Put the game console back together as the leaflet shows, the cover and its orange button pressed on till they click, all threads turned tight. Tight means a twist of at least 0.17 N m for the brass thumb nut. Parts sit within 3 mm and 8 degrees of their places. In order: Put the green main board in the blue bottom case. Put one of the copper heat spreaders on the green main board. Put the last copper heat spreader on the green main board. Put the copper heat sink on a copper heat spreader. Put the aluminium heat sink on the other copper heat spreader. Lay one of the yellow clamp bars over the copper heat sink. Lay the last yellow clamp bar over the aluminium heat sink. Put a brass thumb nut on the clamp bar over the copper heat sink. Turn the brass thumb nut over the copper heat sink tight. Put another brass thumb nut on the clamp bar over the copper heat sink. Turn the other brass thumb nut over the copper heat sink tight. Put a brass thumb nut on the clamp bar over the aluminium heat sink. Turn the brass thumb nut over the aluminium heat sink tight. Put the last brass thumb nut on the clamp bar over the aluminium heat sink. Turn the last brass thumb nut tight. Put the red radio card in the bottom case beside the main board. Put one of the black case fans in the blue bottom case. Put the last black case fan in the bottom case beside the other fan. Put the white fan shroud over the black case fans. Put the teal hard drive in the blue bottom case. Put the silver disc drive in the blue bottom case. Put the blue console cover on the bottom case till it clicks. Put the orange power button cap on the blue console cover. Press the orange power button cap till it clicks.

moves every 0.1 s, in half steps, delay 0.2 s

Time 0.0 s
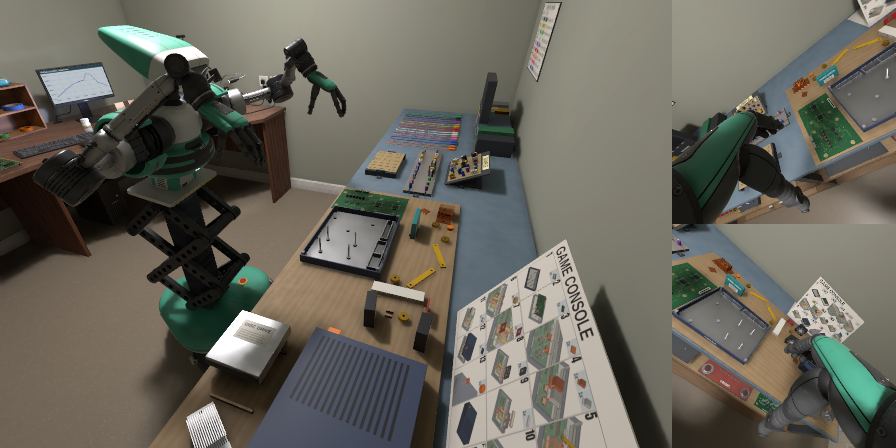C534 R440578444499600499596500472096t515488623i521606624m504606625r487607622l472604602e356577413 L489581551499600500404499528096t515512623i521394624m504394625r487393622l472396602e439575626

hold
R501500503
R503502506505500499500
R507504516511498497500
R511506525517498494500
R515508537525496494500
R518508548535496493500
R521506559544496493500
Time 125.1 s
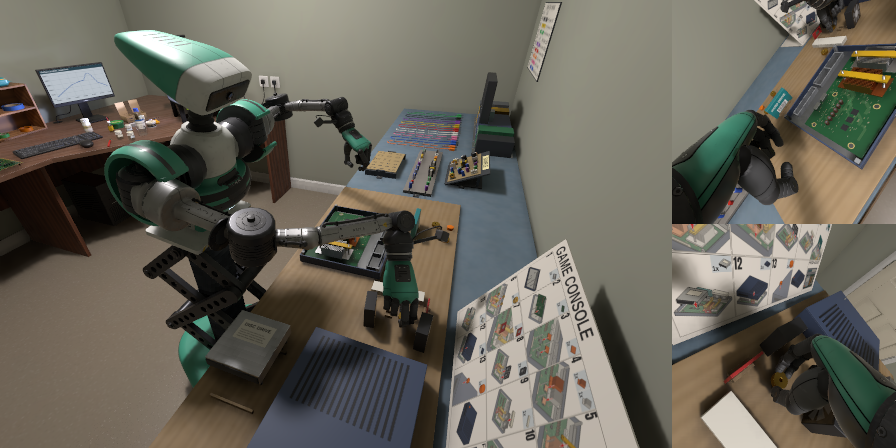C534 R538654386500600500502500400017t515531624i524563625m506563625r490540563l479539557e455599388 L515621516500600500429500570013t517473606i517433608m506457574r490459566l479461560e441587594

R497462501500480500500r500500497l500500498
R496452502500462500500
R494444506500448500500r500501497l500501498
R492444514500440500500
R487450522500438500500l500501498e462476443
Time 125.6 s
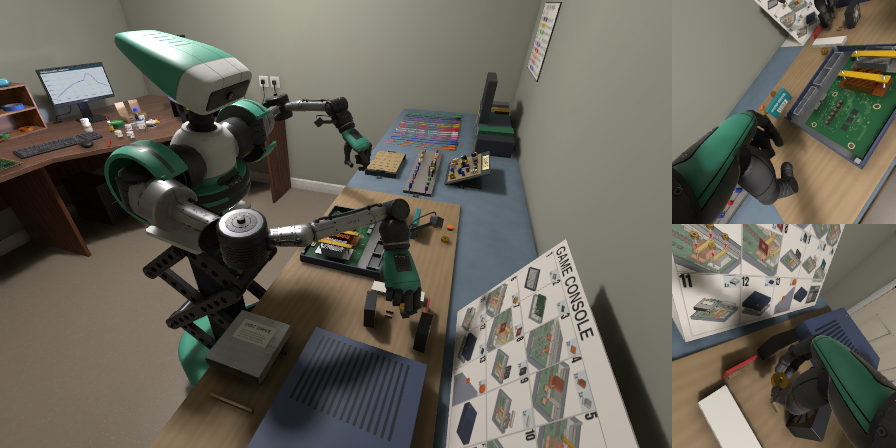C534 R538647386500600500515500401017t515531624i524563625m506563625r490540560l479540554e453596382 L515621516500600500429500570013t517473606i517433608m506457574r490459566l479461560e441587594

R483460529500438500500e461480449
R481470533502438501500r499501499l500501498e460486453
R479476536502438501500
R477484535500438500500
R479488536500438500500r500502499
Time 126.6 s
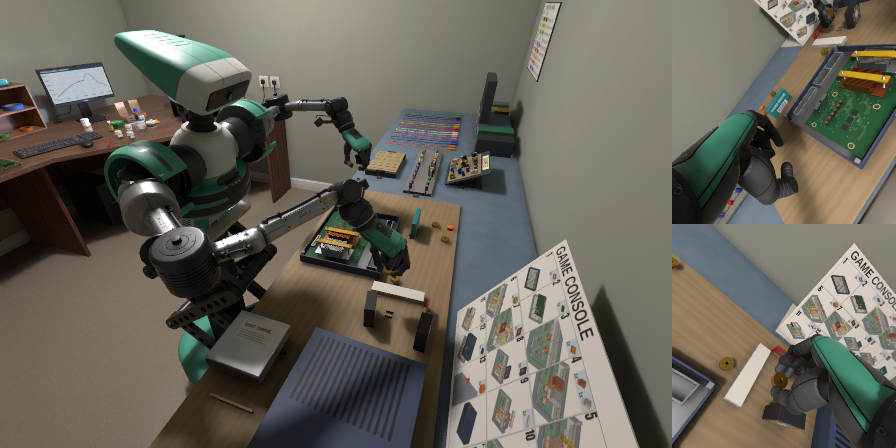C534 R528632403500600499597500477017t515531624i524563625m506563625r490543556l478542551e434591360 L515621516500600500429500570013t517473606i517433608m506457574r490459566l479461560e441587594

R480502534502438501500
R480500534502438501500
R480498534502438501500
R481500533500438500500
R481500533500438500500
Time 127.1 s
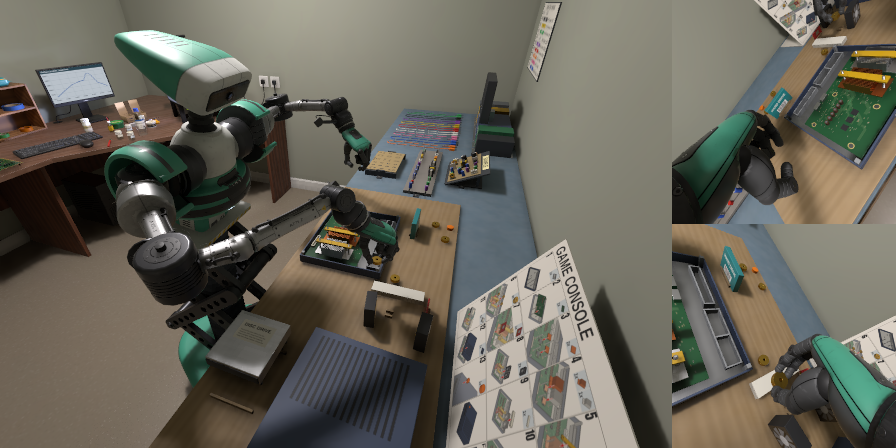C534 R523632411500600499596500528017t515531624i524563625m506563625r490543556l478542551e429592357 L515621516500600500429500570013t517473606i517433608m506457574r490459566l479461560e441587594

R480500534502436501500t500511497i499494498
R480500534502436501500
R480500534500438500500e520506517
R480498534500438500500e526504520
R480500534500438500500e530506524
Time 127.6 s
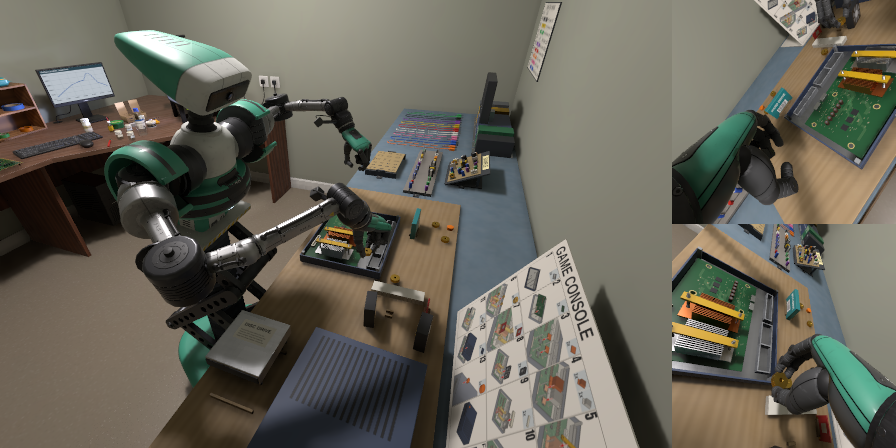C534 R517632421501600499561500579017t515531624i524563625m506563625r490543556l478542551e431595358 L515621516500600500429500570013t517473606i517433608m506457574r490459566l479461560e441587594

R480502534502436501500e534510529
R480498534502436501500e536506533
R479500536499438502500e539504537
R478500538500438500500e539500540
R478500538500438500500
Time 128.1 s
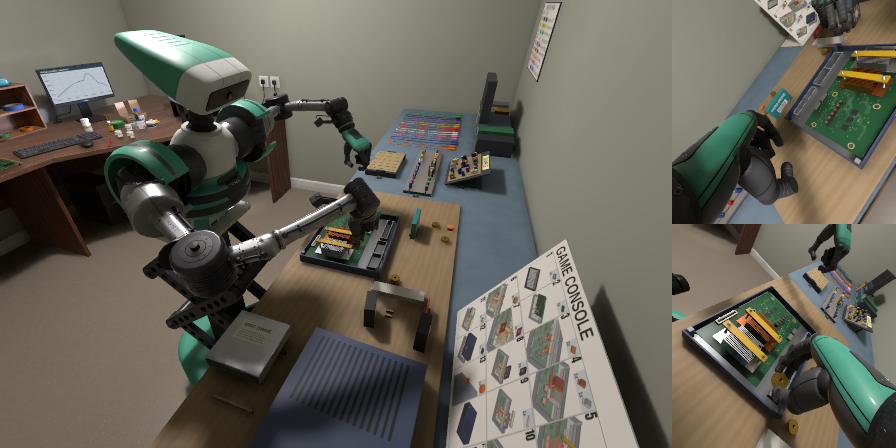C534 R512632430501600500509500600017t514531624i524563625m506563625r490543556l478542551e439597365 L515621516500600500429500570013t517473606i517433608m506457574r490459566l479461560e441587594

R477498540500438500500
R476498541500438500500
R476498541500438500500
R475500543499438502500
R473500547497438501500e535486555
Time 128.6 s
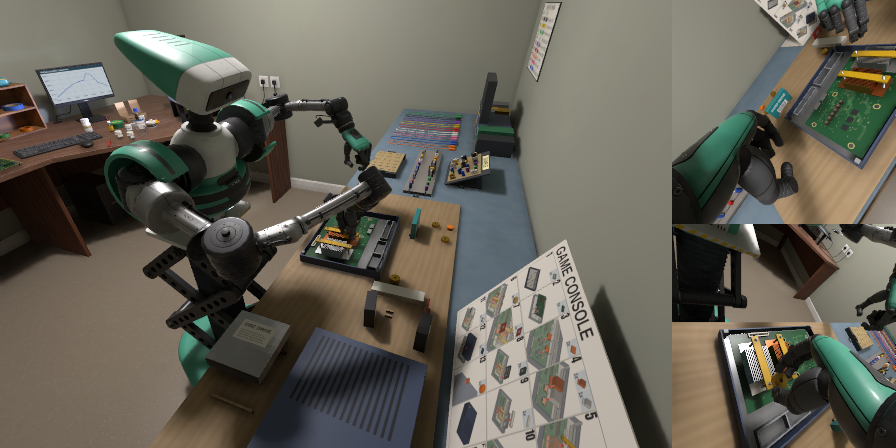C534 R506632440501600501454500589017t514531624i524563625m506563625r490543556l478542551e449597376 L515621516500600500429500570013t517473606i517433608m506457574r490459566l479461560e441587594

R471500550498438499500e531470551
R468500553500438500500e528462551
R466502557500444500500e523468551
R464506560500464500500e517486542
R464512560e508502526
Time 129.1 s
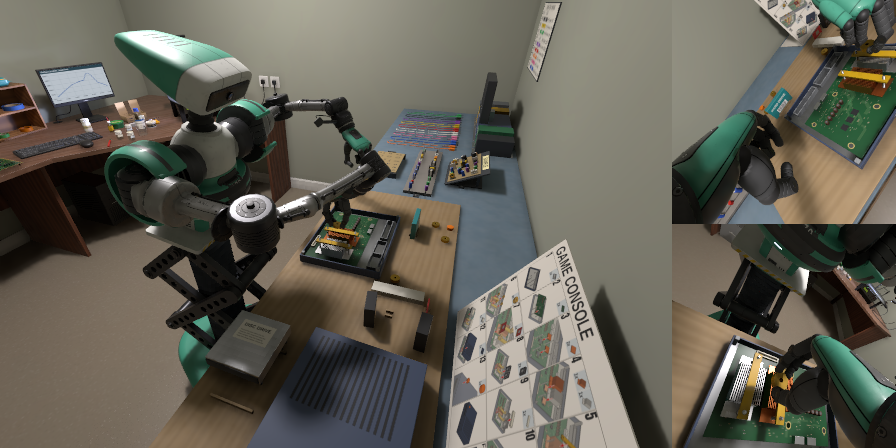C534 R498633453501600500414500550017t514531624i524563625m506563625r490543556l478542551e457592390 L515621516500600500429500570013t517473606i517433608m506457574r490459566l479461560e441587594

R473520547
R483524529
R492516514
hold
hold
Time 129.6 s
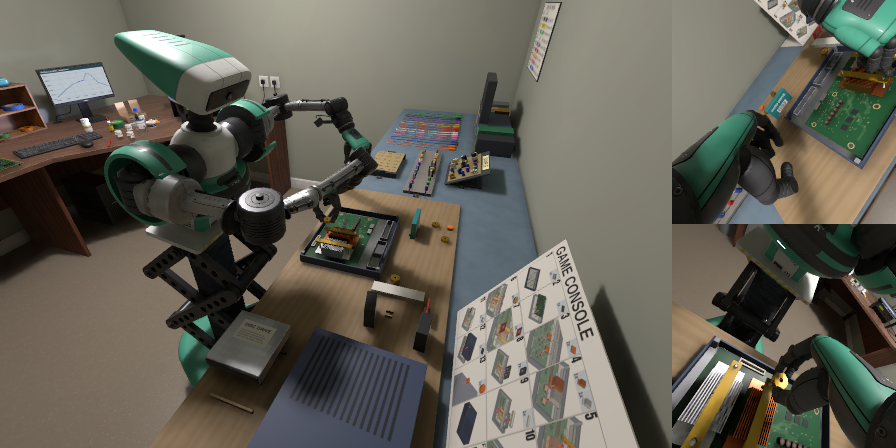C534 R491637465501600500409500541017t514531624i524563625m506563625r490543556l478542551e460592397 L515621516500600500429500570013t517473606i517433608m506457574r490459566l479461560e441587594

hold
R499502497
R500504496499502502500
R503508495
R502510497
R500510500
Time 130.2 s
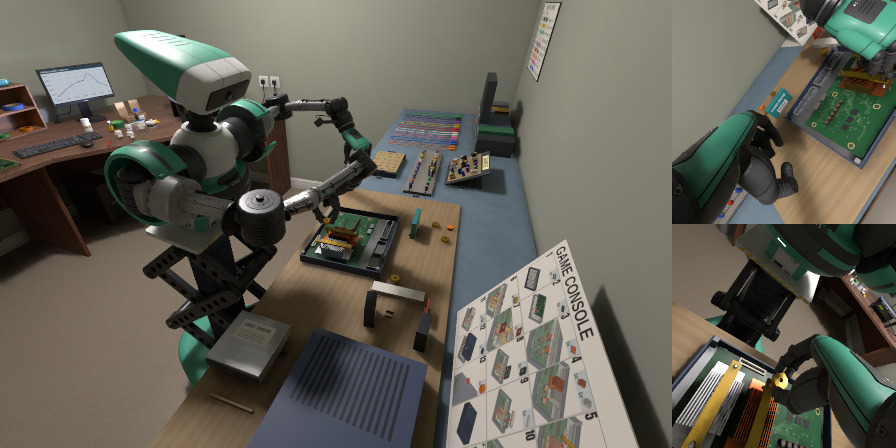C534 R491638465500600500409500541017t514531624i524563625m506563625r490543556l478542551e460593397 L515621516500600500429500570013t517473606i517433608m506457574r490459566l479461560e441587594

R498508499
R500506500
R500504500
R500504500
R498506499
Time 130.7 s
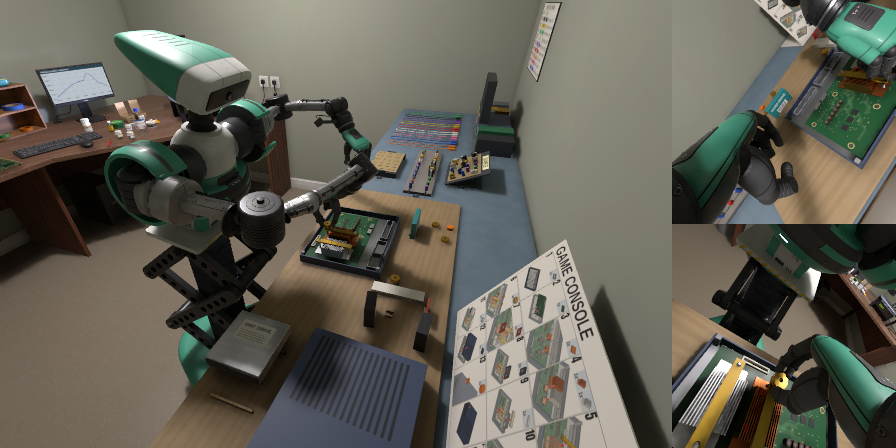C534 R491640464500600500409500542017t514531624i524563625m506563625r490543556l478542551e460594397 L515621516500600500429500570013t517473606i517433608m506457574r490459566l479461560e441587594

hold
R500502500
R500500500t502512496
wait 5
R498500499500546500500
R498500499500592500500
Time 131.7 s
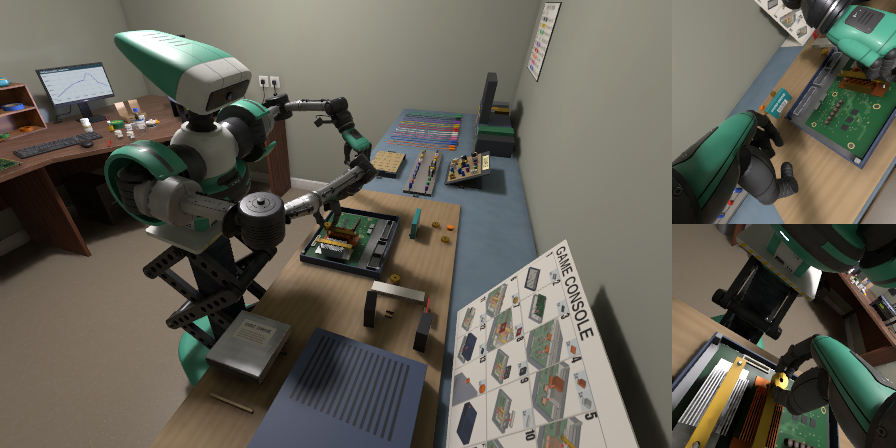C534 R491641464500600500409500542017t515531624i523563625m506563625r490543556l478542551e460595397 L515621516500600500429500570013t517473606i517433608m506457574r490459566l479461560e441587594

R499500497500614500500e452506400
R499500497500616500500
R498500499500618500500
R498500499501616498500e449474426
R498498499501606498500
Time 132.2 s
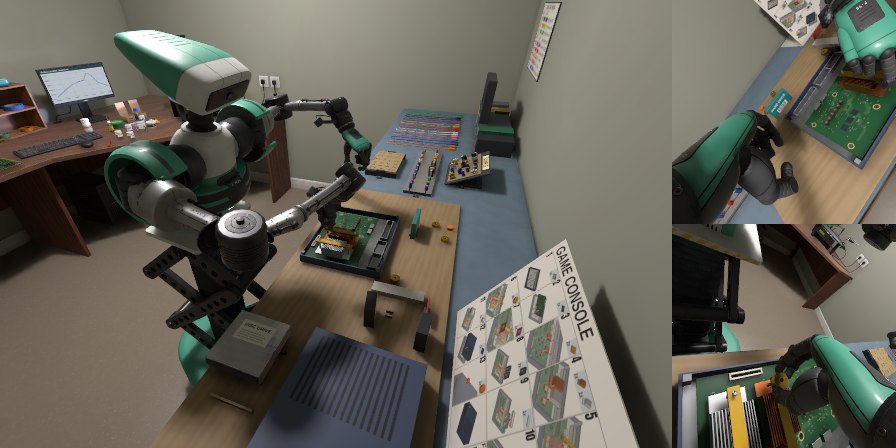C534 R491641464500600499460501592017t514531624i524563625m506564625r490543556l478542551e451596379 L515621516500600500429500570013t517473606i517433608m506457574r490459566l479461560e441587594

R500498500501596498500
R500500500501590498500
R500500500501590498500e494486494
R500500500500592500500
R500500500500600500500
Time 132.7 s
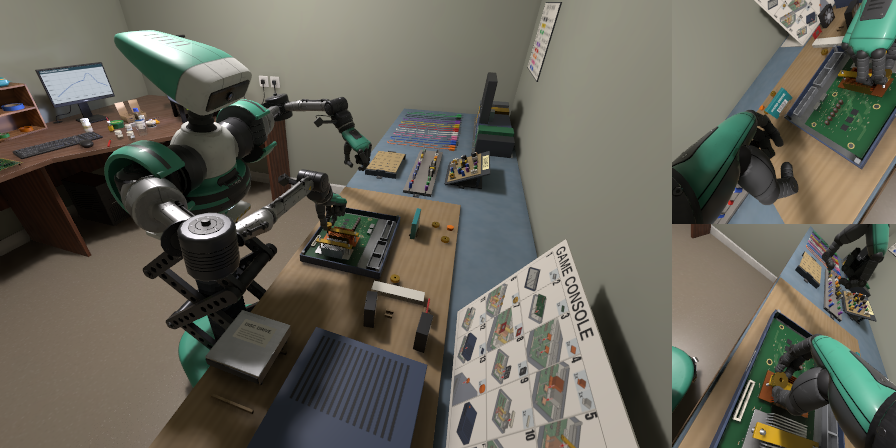C534 R491641464500600499549501587017t514531624i524563625m506564625r490543556l478542551e442588367 L515621516500600500429500570013t517473606i517433608m506457574r490459566l479461560e441587594

R500500500500608500500
R501498503498612499500t502511497i498493498m501493498e554504569
R501498503498614499500
R502500501498616499500e558508599
R499500502498614499500t502510498i499495499m500495499e550482599
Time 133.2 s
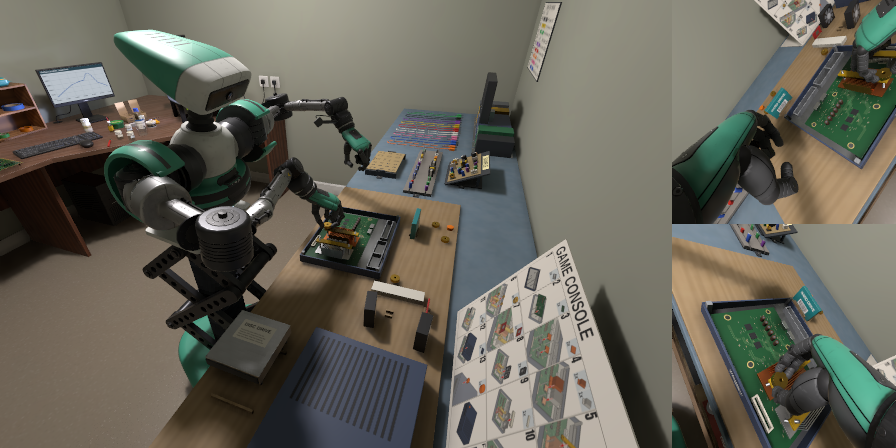C534 R491641464499600500599501514017t515531624i524563625m506563625r490543556l478542551e449589376 L515621516500600500429500570013t517473606i517433608m506457574r490459566l479461560e441586594

R499498502497580501500t501505499i500498499m500498499e532464575
Rt500501500i500501500m500501500e514464536
R497500501499472502500t500499500i500502500m500501500e493460484
R498500499500420500500t501499500i500502500m500502500
R499500497500392500500t500498500i500502500m500502500
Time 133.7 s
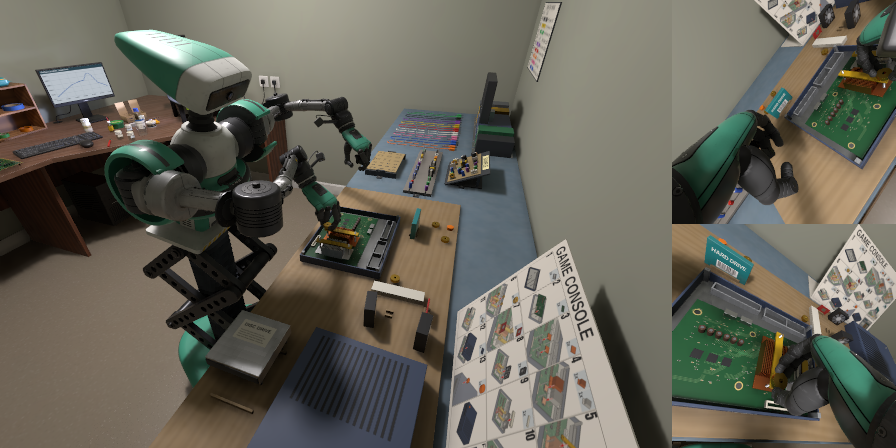C534 R491641465500600500581500442018t514530624i523563625m507564625r490543556l478542551e459585395 L515621517500600500429500570013t517473606i517433608m506457574r490459566l479461560e441587594

R499500497499384502500t500496499i500504500m500504499
R498500499501384503500i500502500
R498500499502384501500t500497500i500502500m500503500r500499502l500499501e444500425
R498500499503392499500r500500504l501498505
R501498498503404499500i500502501r500499504l500499504
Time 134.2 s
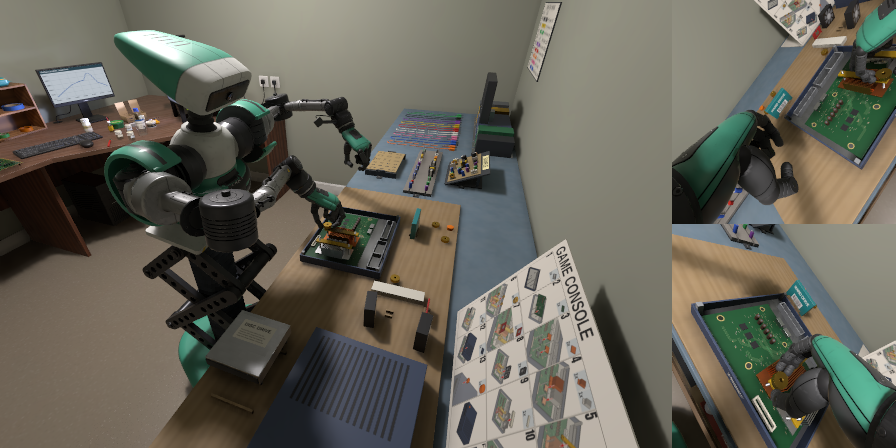C534 R491642464499600499597501525027t515526624i523567625m507568625r490543556l478542551e449581375 L515621516500600500429500570013t517473606i517433608m506457574r490459566l479461560e441587594

R503496499504412500500m499500500r500497504l501498504
R503496499503414502500r500498504l500499504
R503498499502414501500r500499505l501500504
R502500501502408501500e521572524
R502500501502398501500
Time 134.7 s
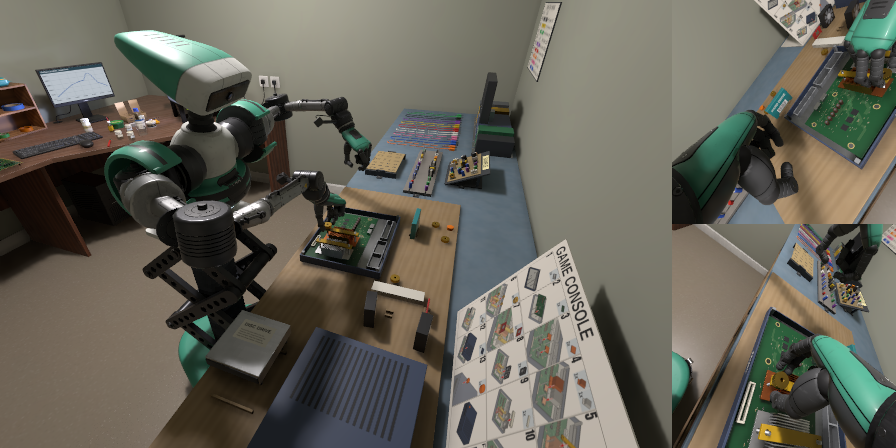C534 R490642464500600499543501590031t514524624i523570626m506570625r490540562l479539557e443583368 L515621516501600500429500570013t517473606i517433608m506457574r490459566l479461560e441587594

R500500500502388501500r500500501l500500501
R502498501502384501500
R501500503501384503500t501504500i500494499m500495500
R501500503499384502500t501510500m500490500e552492605
R499498502499406502500t500510500i500494500m500490500
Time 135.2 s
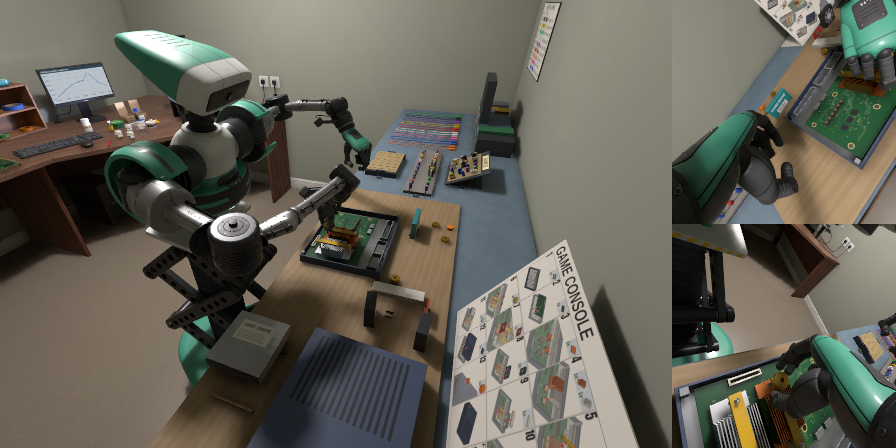C534 R491642464501600500454500589030t514524624i523570626m506570625r490540566l479539560e452596380 L515621516500600500429500570013t517473606i517433608m506457574r490459566l479461560e441587594

R499496502499450502500t500504500i500496500m501500500
R498500499498484499500t499498499i500496500m500502499
R500500500t499504499i500499500m500497499
Rt500510498i500498499m500493499r500500499l500500499
R500500500499522502500t500509498i500499499m500494499r500500497l501500497
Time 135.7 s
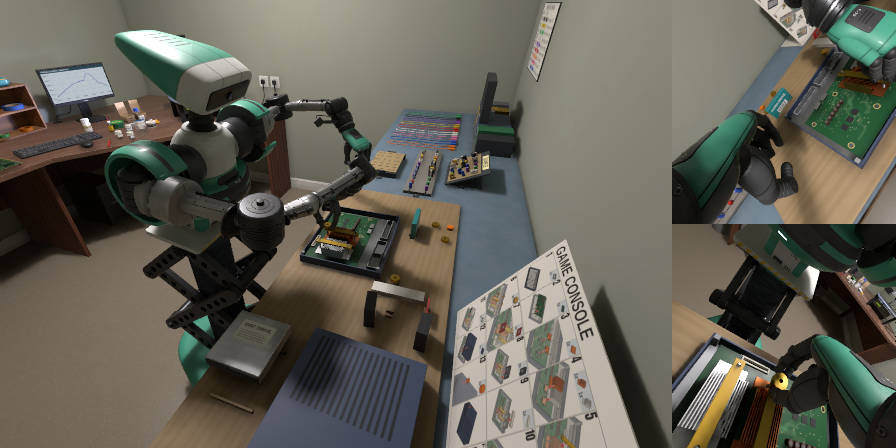C534 R491641464500600501410499543020t516529625i524562625m507564625r490540566l479539560e459595396 L515621516500600500429500570013t517473606i517433608m506457574r490459566l479461560e441587594

R500500500500564500500t500509498i500498499e478504443
R498500499498600499500t500510497i499497499m499494497r500500497l501500497
R499500497500614500500t500511497r500500497e450500403
R499500497500616500500t500512497i499496499m499493497r500500497l500500498
R500500500501616498500t501513497i499495499m500492497r500500497l500500498
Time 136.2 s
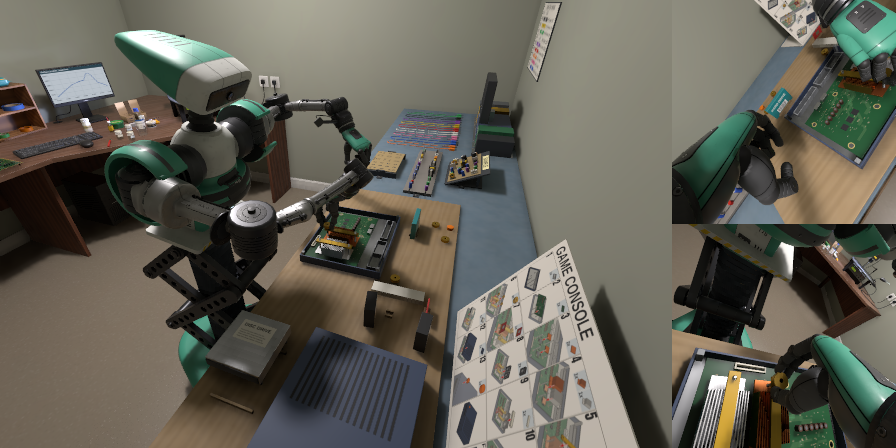C534 R491642464500600499434501575017t516530625i524562625m507563626r490540563l479539557e455595386 L515621516500600500429500570013t517473606i517433608m506457574r490459566l479461560e441587594

R500500500501612498500m500491497l500501498e453466435
R500498500501600498500t501513496r500501497l500501498
R500500500501592498500l500501498
R500500500500590500500e489480487
R498500499500592500500r500501499l500501499
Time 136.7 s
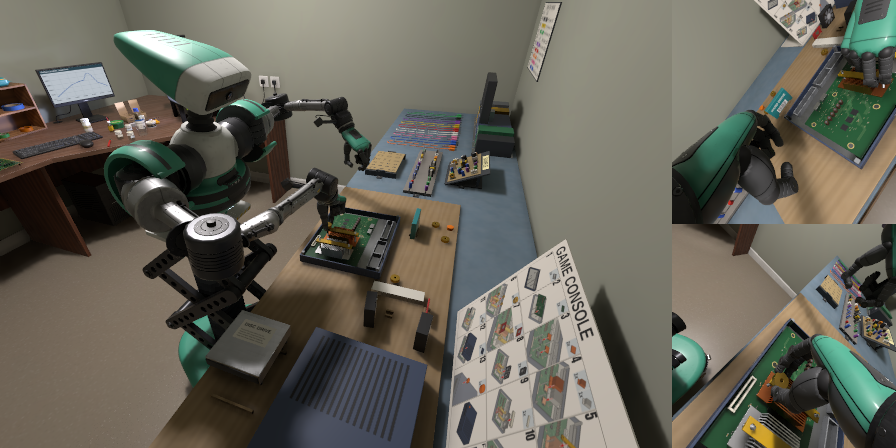C534 R491642464500600499519501598016t516531625i523562625m506563626r490540559l479540554e444589368 L515621516500600500429500570013t517473606i517433608m506457574r490459566l479461560e441587594

R500500500500598500500
R500500500500606500500
R500500500500612500500m499490496r499501499l500501499
R500500500498616499500e558504578
R500500500497618501500
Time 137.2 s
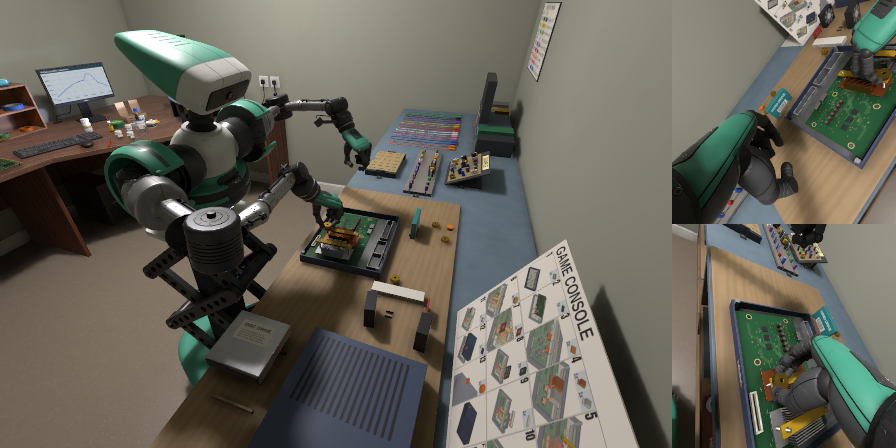C534 R491642465499600500590501543016t516531624i523562625m506563626r490542557l478541552e446587371 L515621516500600500429500570013t517473606i517433608m506457574r490459566l479461560e441587594

R498500499497618501500e555498604
R497498501497600501500t500508498i500497499m500495498e541472596
R498498499496558500500t500502500i500499500m500499500e523464560
R498498499497504501500t500499500i500501500m500501500e503470511
R499500497499444502500t500499500i500502500m500501500e482476459
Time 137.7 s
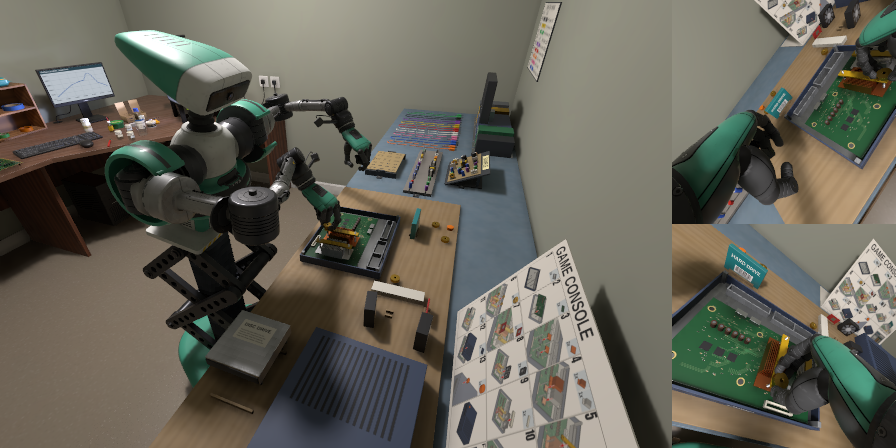C534 R491642465500600501585500447016t516531624i523562625m506563626r490542556l478542551e459586393 L515621516500600500429500570013t517473606i517433608m506457574r490459566l479461560e441587594

R499500497499404502500t500498500i500502500m500502500
R499500497500388500500t500498500i500503500m500503500e452484404
R499500497500384500500t499495500i500506500m500506500r500499502l500499501
R498498499502382501500r500499504l501497503e442496417
R498498499502386501500i500503500l501497504
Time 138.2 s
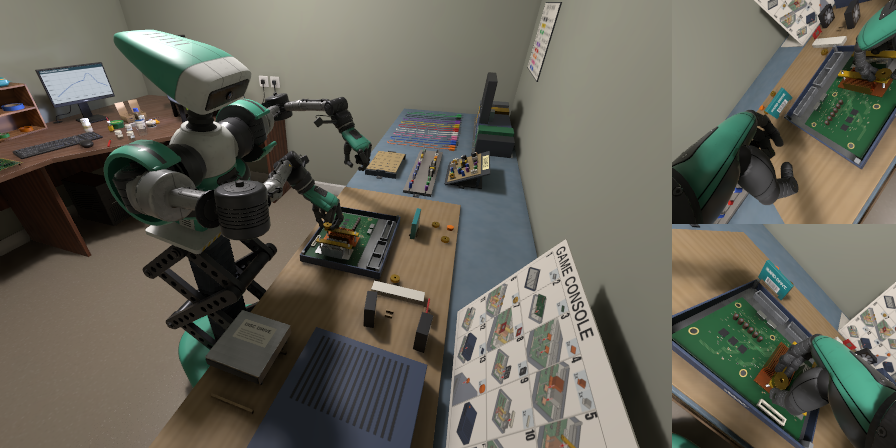C534 R491642465500600500600500492023t516528625i524565626m506566626r490542556l478542551e453580382 L515621516500600500429500570013t517473606i517433608m506457574r490459566l479461560e441587594

R499498497503398499500r500499506l500500504
R501498498503408499500m501500500l500500503
R503498499503414499500r500499505
R503498502503416499500r500500502l500500502
R503498499502416501500r500500502l501500502e512558512
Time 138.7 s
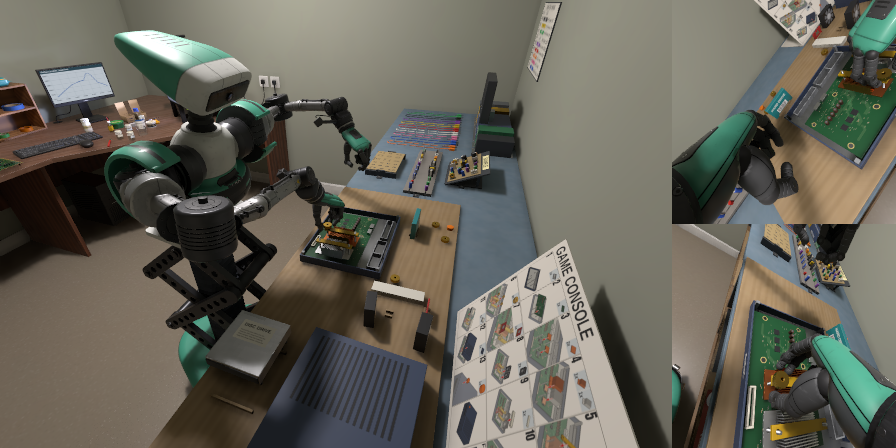C534 R490642464500600499564501577032t516523625i524570626m506571626r490540563l478540556e443580368 L515621516501600500429500570013t517473606i517433608m506457574r490459566l479461560e441587594

R501500498502406501500e524576530
R500500500502394501500
R501500503502386501500l500499501
R501498503502384501500t499503500i500498500m500497500
R501500503499384502500t499509500i500492500m500491500e554500597
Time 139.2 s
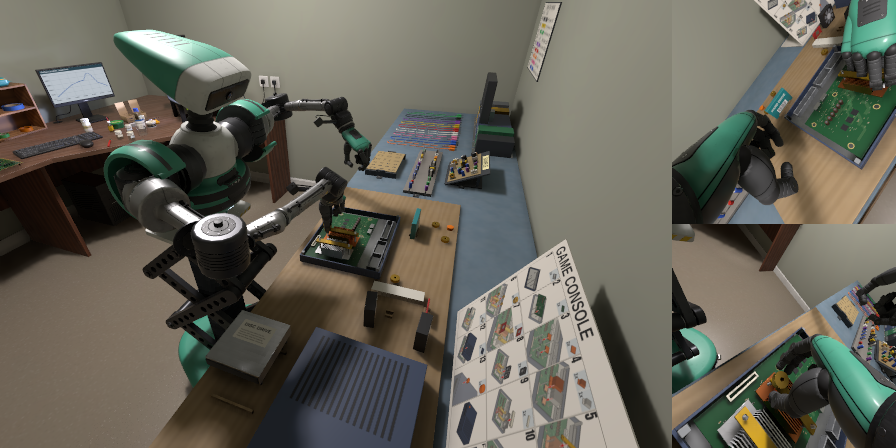C534 R491642464500600500487501599032t516523625i524570626m507571626r490540566l479540558e447593373 L515621516500600500429500570013t517473606i517433608m506457574r490459566l479461560e441586594

R500500500497386501500t500504499i500493500m500496499
R500498500498420499500t500507498i500497499m499496498r500500499
R500498500500466500500t501511497i499496499m499495498r500500497l501501498
Rt500515496i499495498m500493498
Ri499494498r500500497l501501497
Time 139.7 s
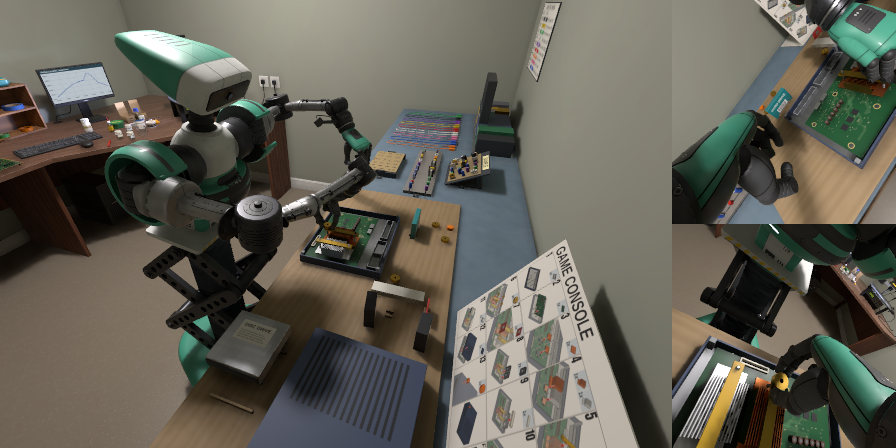C534 R491642464500600501412499547020t516529624i524563625m506564625r490540566l478539559e459595395 L515621517500600500429500570013t517473606i517433608m506457574r490459566l479461560e441587594

R499498502498502499500r500500497
R499500502498538499500r500500497l500500498e489498468
R500500500498582499500i500496499r500500497l500500498
R499498497498608499500r500500497l500500498e457502407
R498500499500614500500
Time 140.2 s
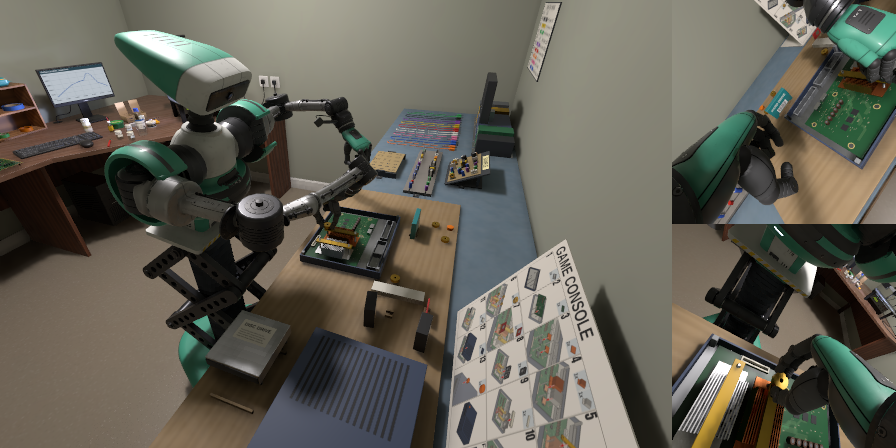C534 R491642464500600500415500553017t516530624i523562625m507563625r490540561l479540555e458595393 L515621517500600500429500570013t517473606i517433608m506457574r490459566l479461560e441587594

R500500500500614500500t501512497r500501497l500501498e446484415
R500500500501612498500
R500498500501604498500
R500500500503596499500r500501499l500501499e472456465
R500500500502592501500e483466481
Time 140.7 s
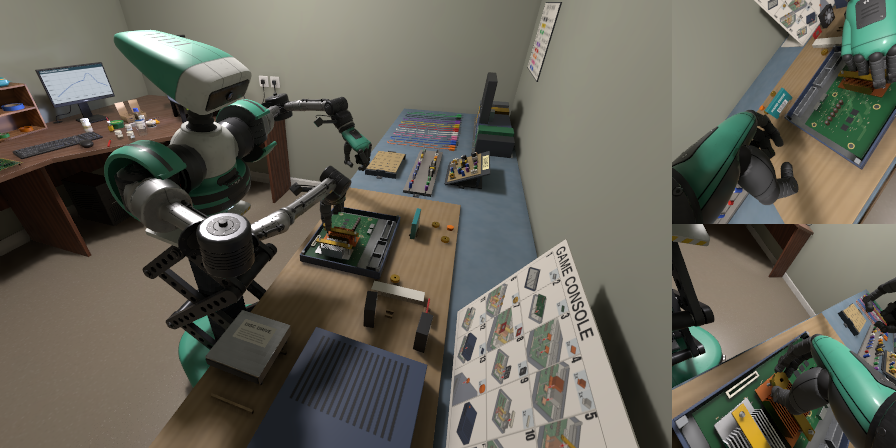C534 R491642464500600499498501600017t515531624i524562625m507564625r490541557l478541552e446592372 L515621516500600500429500570013t517473606i517433608m506457574r490459566l479461560e441586594

R500500500500590500500
R500500500500590500500t502512497m499493497r500502499
R500500500500596500500
R500500500500606500500
R502500501498614499500
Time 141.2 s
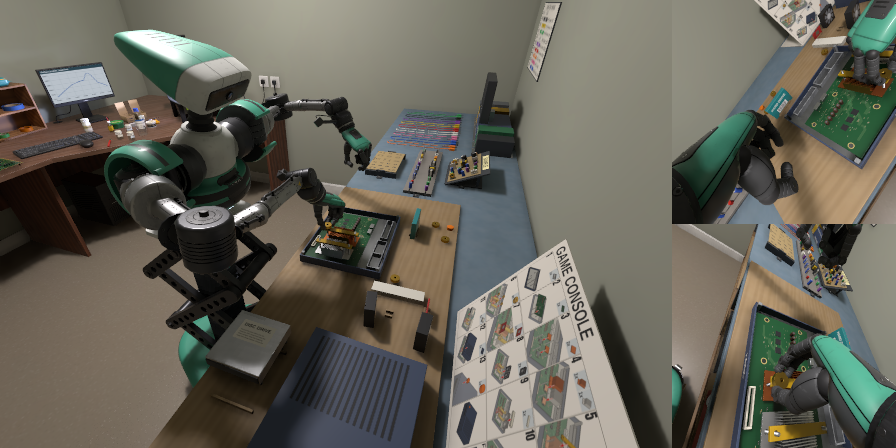C534 R490642464500600500573500569017t515531624i524562625m507564625r490542556l478542551e443585368 L515621517500600500429500570013t517473606i517433608m506457574r490459566l479461560e441586594

R502500501498616499500e560504584
R502498501498616499500
R500498500497616501500e551492602
R500498500497592501500t501506498i499498499m500497499e536470589
R500498500497550501500t500501500i500501500m500500501e517464550
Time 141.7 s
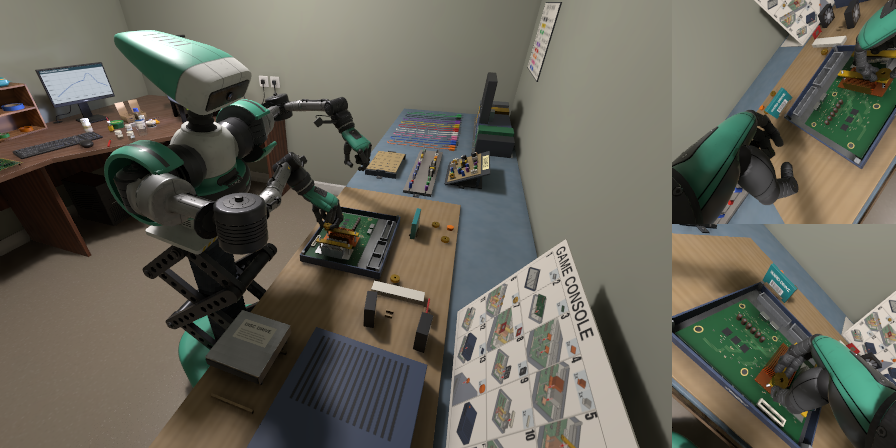C534 R491642465500600501597500477017t516531624i524563625m506563625r490543556l478542551e455587385 L515621516500600500429500570013t517473606i517433608m506457574r490459566l479461560e441587594

R498500499499492502500t500499500m500501500
R498500499500434500500t500499500i500502500m500502499e478474450
R499500497500398500500t500498500i500502500m500502499
R499498497500386500500t500498500i500503500m500503500
R498500499500384500500t500495499i500505500m500504500r500498504l501498502e444494406
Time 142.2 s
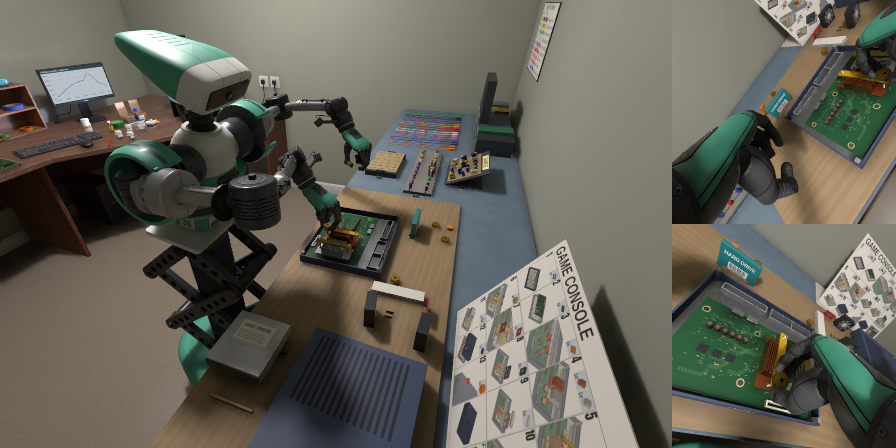C534 R491642465500600500590500456020t516529625i524564625m506565625r490543556l478542551e458580391 L515621517500600500429500570013t517473606i517433608m506457574r490459566l479461560e441586594

R498500499500382500500t499496500m500503501l500499503
R498498499502390501500t499497500r500498507l500498506
R501498498502404501500e467494462
R501498498503412499500r500500503l500500503
R503498499504416500500r500500502l501500502
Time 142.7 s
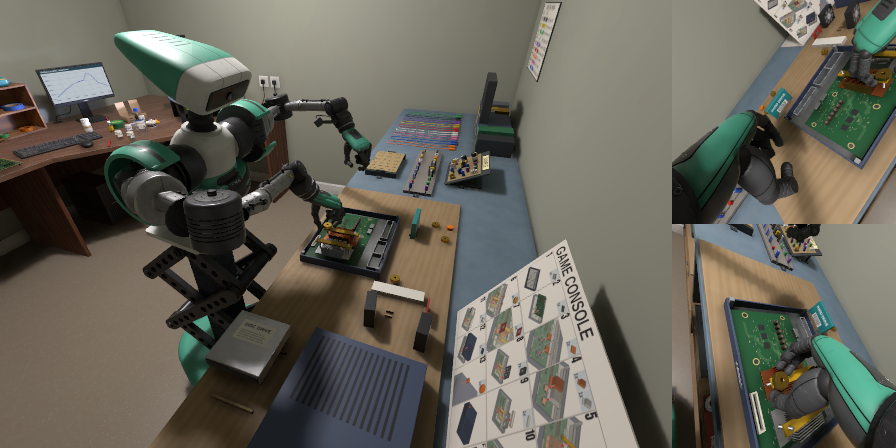C534 R490642464500600499589501546030t516524624i524570625m506569625r490541559l478540554e445578371 L515621516500600500429500570013t517473606i517433608m506457574r490459566l479461560e441587594

R502498501503418502500r500500502
R502498501502416501500e513568510
R500500500502404501500r500500501l500500501e524584526
R500502500502392501500
R502500501502386501500
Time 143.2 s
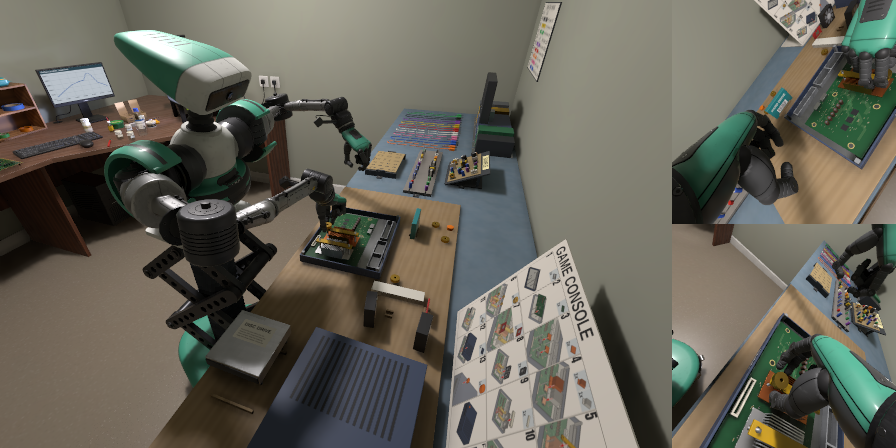C534 R491642464500600499531501595031t515524624i524570625m506570626r490541565l479539559e444584369 L515621516500600500429500570013t517473606i517433608m506457574r490459566l479461560e441587594

R501498503502384501500t500503500i500499501m500497500
R499498502500384500500t500508500i500494501m500492500e552500596
R499498502500388500500t500511500i500489500m500494500
R501498503499426502500t500505500i500493500m500494500
R499500502497470501500t499501499i500498499m500498499
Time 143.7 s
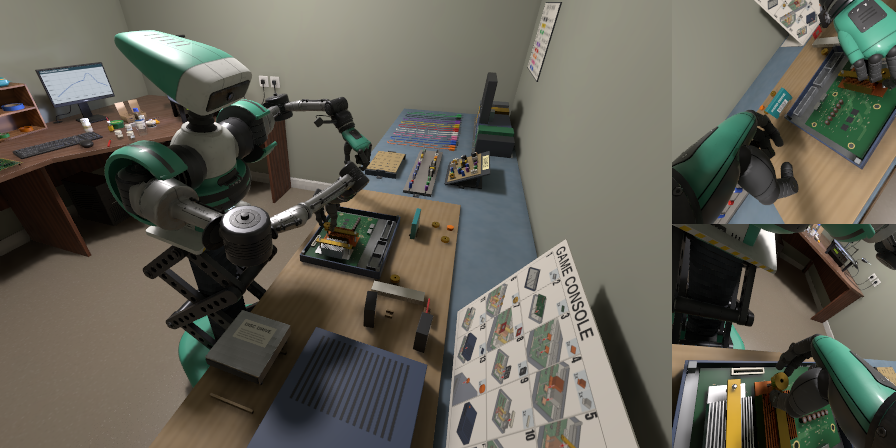C534 R491642464500600501431500572025t515527625i524568626m506566626r490541566l479539560e456595387 L515621516500600500429500570013t517473606i517433608m506457574r490459566l479461560e441587594

R500500500t499507498i499499499m500497499l500500499
Rt499513496i499496498m500496498r500500497l500500497
R500500500498504499500t499511497l501500497
R500500500500542500500r500500497e486498461
R500500500500586500500t498509497i499497499r500500497l501501498
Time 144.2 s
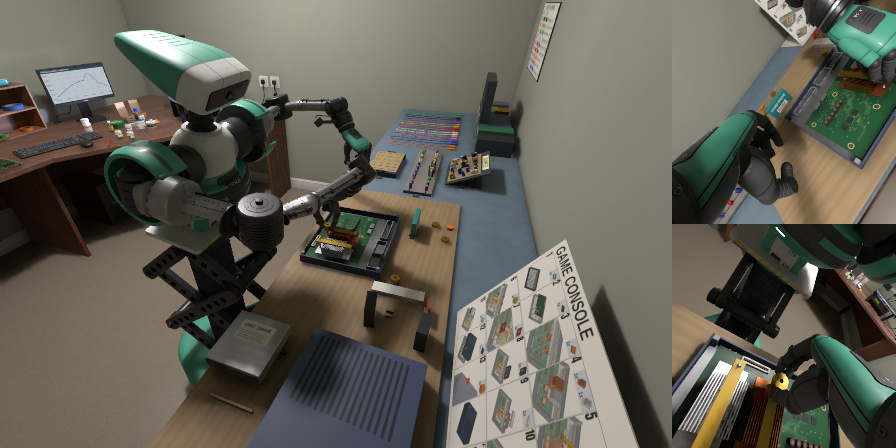C534 R491642464500600500411500546018t517529625i524562625m506563626r490541566l478539559e459594395 L515621516500600500429500570013t517473606i517433608m506457574r490459566l479461560e441587594

R498498499500610500500l501500498
R498498499500614500500t499509498r499500497l500500498e449494409
R500500500500614500500t500510498m499494498r499500497l500500498
R500500500500612500500t501512497i500496499m499493497l500500498e452464432
R500498500501602498500i499495499m500492497r500501498l500501498
